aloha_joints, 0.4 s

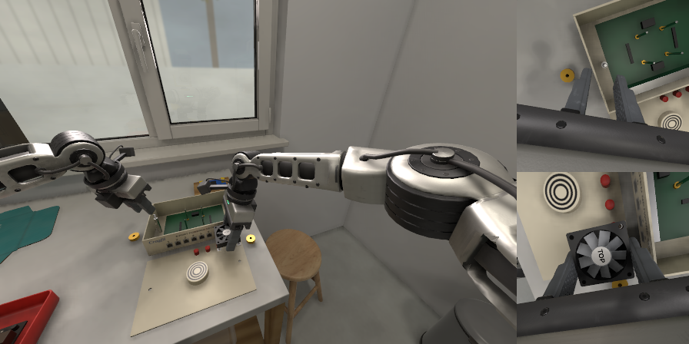R joints 99 -14 -110 57 -54 68 120, 421 175 60, -17 25 -95, 84 55 0, 59. L joints 113 90 -107 116 -97 77 -151, 409 411 115, 35 1 -94, 3 -100 0, 29. Torso joints 326. Base. Camera 128 22 427, 85 21 -48, 24 -97 0
[1.970, 1.564, -1.864, 2.025, -1.689, 1.351, -2.634, 0.26, 1.728, -0.250, -1.914, 0.994, -0.951, 1.183, 2.086, 0.54, 0.326, 0.000, 0.000, 0.000]

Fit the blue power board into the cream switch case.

[1.887, 1.266, -1.858, 1.756, -1.742, 1.290, -2.399, 0.26, 1.728, -0.250, -1.914, 0.995, -0.951, 1.183, 2.087, 0.43, 0.326, 0.000, 0.000, -0.001]
